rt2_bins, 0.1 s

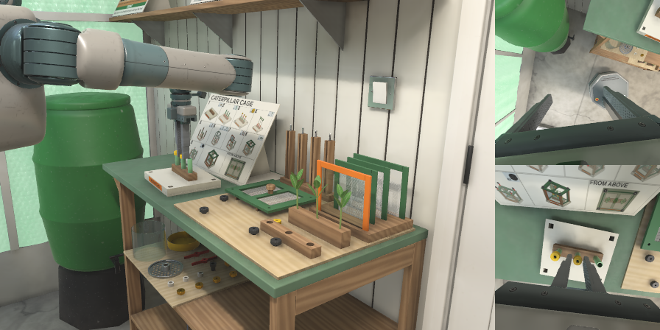R 627 -91 102, 0 0 -100, -43 -90 0, 28. L 397 420 339, 0 0 -100, 0 -100 0, 128. Base. Camera -484 -1012 456, 83 50 -26, 52 -86 0

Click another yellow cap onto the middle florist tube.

0 128 128 128 128 128 128 168 128 128 128 128 128 128 0 128 128 128
